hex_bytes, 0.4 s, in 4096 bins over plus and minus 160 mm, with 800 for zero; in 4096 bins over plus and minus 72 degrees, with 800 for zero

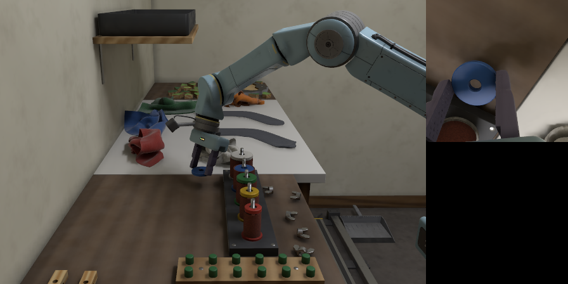R -44 394 999, -27 94 -22, -64 -1 77, 48. Base. Camera 444, 0 32 95, 100 0 0

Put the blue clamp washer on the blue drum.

8414D746984780873E76F800800800
